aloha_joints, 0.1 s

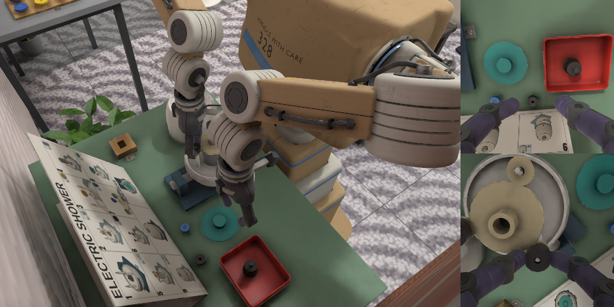R joints 116 -11 -105 87 -72 24 142, 342 -3 157, 0 -1 -100, 69 73 -1, 20, tips 0 -18 146, 0 18 146. L joints 129 23 -121 111 -64 26 85, 371 202 186, 0 0 -100, 1 100 0, 33, tips 0 25 146, 0 -25 146. Torso joints 462. Base. Camera 565 477 831, -33 -49 -80, -83 56 0
[2.249, 0.401, -2.103, 1.946, -1.117, 0.452, 1.481, 0.26, 0.000, 0.025, 0.146, 0.000, -0.025, 0.146, 2.020, -0.184, -1.828, 1.519, -1.261, 0.426, 2.474, 0.16, 0.000, -0.018, 0.146, 0.000, 0.018, 0.146, 0.462, 0.000, 0.000, 0.000]

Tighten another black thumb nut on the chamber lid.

[2.250, 0.402, -2.103, 1.947, -1.117, 0.452, 1.482, 0.26, 0.000, 0.025, 0.146, 0.000, -0.024, 0.146, 2.019, -0.183, -1.830, 1.520, -1.261, 0.425, 2.469, 0.21, 0.000, -0.020, 0.146, 0.000, 0.022, 0.146, 0.462, 0.000, 0.000, 0.000]
